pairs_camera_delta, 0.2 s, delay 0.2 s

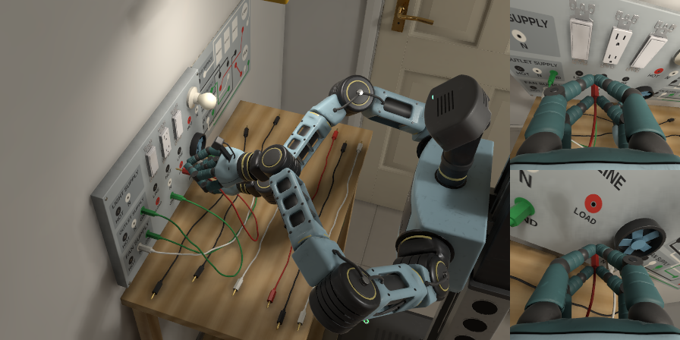R -136 7 1473, -80 -15 58, 28 -95 14, 0, tips 19 -5 132, 19 7 132, -19 8 132, -19 -10 132. L -132 -3 1255, -82 3 57, 34 -78 53, 0, tips 19 5 131, 19 -7 131, -19 -9 131, -19 10 132. Base. Camera 1169, 0 -70 -71

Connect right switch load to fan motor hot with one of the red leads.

R: position x=-8 y=-1 z=+3 rotation rx=+0.0 ry=-0.2 rz=+0.0 thumb thumb_x=+0 thumb_y=+7 thumb_z=-3 index index_x=+0 index_y=-10 index_z=-4 middle middle_x=+0 middle_y=-9 middle_z=-4 ring ring_x=+0 ring_y=+8 ring_z=-3 | L: position x=-1 y=+0 z=+0 thumb thumb_x=+0 thumb_y=-4 thumb_z=-2 index index_x=+0 index_y=+6 index_z=-3 middle middle_x=+0 middle_y=+8 middle_z=-3 ring ring_x=+0 ring_y=-10 ring_z=-4
